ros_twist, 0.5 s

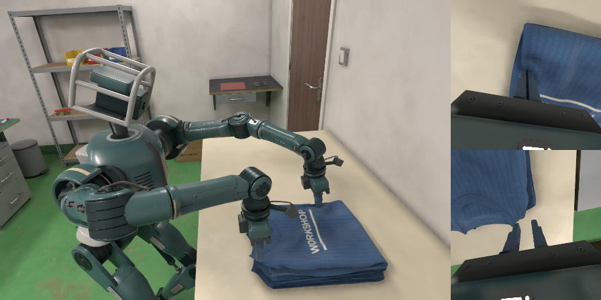R 524 -146 912, 4 1 -100, 39 -92 1, 24. L 656 153 875, 17 8 -98, 38 -92 -1, 2. Base. Camera 654 -660 1467, -33 83 -44, 94 35 -6

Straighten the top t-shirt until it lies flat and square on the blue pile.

right_twist: {linear: {x: 0.000, y: 0.005, z: -0.028}, angular: {x: -0.03, y: 0.05, z: 0.00}}
right_gripper: {position: 0.024}
left_twist: {linear: {x: 0.000, y: 0.000, z: 0.000}, angular: {x: 0.00, y: 0.00, z: 0.00}}
left_gripper: {position: 0.001}
cmd_vel: {linear: {x: 0.000, y: 0.000}, angular: {z: 0.000}}
